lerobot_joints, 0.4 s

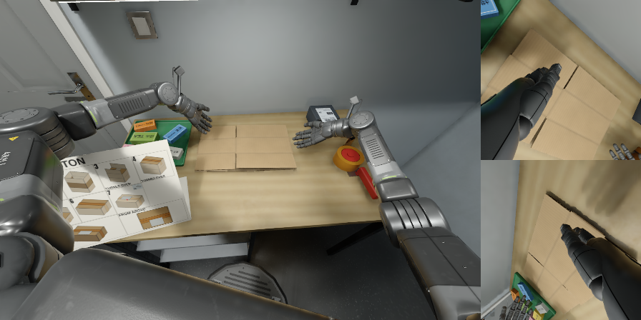R joints 54 15 -31 48 83 -67 84, 644 -61 173, 6 100 -1, 38 -3 -92, 28, tips 55 104 74, 27 143 97, 5 150 106, -18 145 97, -40 123 85. L joints 77 53 -89 78 105 -43 100, 601 234 189, 24 -91 -35, -42 -42 80, 29, tips 55 -104 74, 27 -143 97, 4 -153 102, -18 -145 97, -40 -123 85. Torso joints 379. Base. Head 14 52. Camera 68 19 644, 60 15 -79, 24 -97 0
{"right_j1.pos": 53.6, "right_j2.pos": 15.3, "right_j3.pos": -31.0, "right_j4.pos": 48.0, "right_j5.pos": 83.4, "right_j6.pos": -67.5, "right_j7.pos": 84.0, "right_grip.pos": 29, "right_thumb_x.pos": 55.1, "right_thumb_y.pos": 103.7, "right_thumb_z.pos": 74.1, "right_index_x.pos": 26.9, "right_index_y.pos": 143.4, "right_index_z.pos": 97.1, "right_middle_x.pos": 4.8, "right_middle_y.pos": 150.4, "right_middle_z.pos": 105.9, "right_ring_x.pos": -18.0, "right_ring_y.pos": 144.7, "right_ring_z.pos": 97.1, "right_little_x.pos": -39.8, "right_little_y.pos": 122.8, "right_little_z.pos": 85.3, "left_j1.pos": 77.1, "left_j2.pos": 53.2, "left_j3.pos": -88.7, "left_j4.pos": 77.8, "left_j5.pos": 104.7, "left_j6.pos": -42.9, "left_j7.pos": 99.9, "left_grip.pos": 30, "left_thumb_x.pos": 55.4, "left_thumb_y.pos": -104.1, "left_thumb_z.pos": 73.9, "left_index_x.pos": 26.7, "left_index_y.pos": -143.4, "left_index_z.pos": 97.0, "left_middle_x.pos": 4.1, "left_middle_y.pos": -152.9, "left_middle_z.pos": 102.4, "left_ring_x.pos": -17.9, "left_ring_y.pos": -145.4, "left_ring_z.pos": 97.3, "left_little_x.pos": -39.6, "left_little_y.pos": -122.7, "left_little_z.pos": 84.9, "t1.pos": 378.7, "forward.pos": 0.0, "left.pos": 0.0, "turn_left.pos": 0.0, "pan.pos": 13.7, "tilt.pos": 51.7}

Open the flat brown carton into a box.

{"right_j1.pos": 53.6, "right_j2.pos": 15.3, "right_j3.pos": -31.0, "right_j4.pos": 48.0, "right_j5.pos": 83.4, "right_j6.pos": -67.5, "right_j7.pos": 84.0, "right_grip.pos": 29, "right_thumb_x.pos": 55.8, "right_thumb_y.pos": 103.5, "right_thumb_z.pos": 74.2, "right_index_x.pos": 26.9, "right_index_y.pos": 143.3, "right_index_z.pos": 97.1, "right_middle_x.pos": 4.9, "right_middle_y.pos": 152.9, "right_middle_z.pos": 102.6, "right_ring_x.pos": -17.9, "right_ring_y.pos": 144.6, "right_ring_z.pos": 97.2, "right_little_x.pos": -40.1, "right_little_y.pos": 122.3, "right_little_z.pos": 85.3, "left_j1.pos": 68.1, "left_j2.pos": 54.5, "left_j3.pos": -82.1, "left_j4.pos": 63.1, "left_j5.pos": 121.5, "left_j6.pos": -45.6, "left_j7.pos": 83.4, "left_grip.pos": 30, "left_thumb_x.pos": 55.1, "left_thumb_y.pos": -103.7, "left_thumb_z.pos": 74.1, "left_index_x.pos": 26.8, "left_index_y.pos": -143.4, "left_index_z.pos": 96.9, "left_middle_x.pos": 4.4, "left_middle_y.pos": -152.4, "left_middle_z.pos": 102.5, "left_ring_x.pos": -17.9, "left_ring_y.pos": -145.4, "left_ring_z.pos": 97.3, "left_little_x.pos": -39.6, "left_little_y.pos": -122.8, "left_little_z.pos": 84.8, "t1.pos": 378.6, "forward.pos": 0.0, "left.pos": 0.0, "turn_left.pos": 0.0, "pan.pos": 13.7, "tilt.pos": 51.6}
